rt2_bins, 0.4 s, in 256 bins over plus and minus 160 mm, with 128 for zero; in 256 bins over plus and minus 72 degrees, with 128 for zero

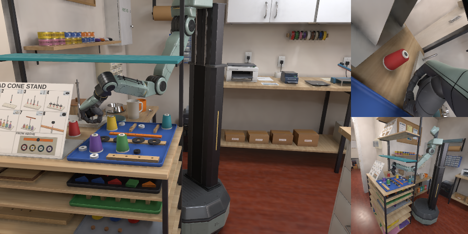R 678 58 897, -26 -21 -94, 61 -79 0, 0, tips 23 48 128, 26 62 130, 8 55 72, -14 52 65. Base. Camera 1096 1293 1327, -57 -76 -31, -80 60 0

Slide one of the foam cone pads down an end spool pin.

0 115 175 141 128 128 128 254 129 130 127 128 127 127 128 126 136 129 125 135 128 128 128
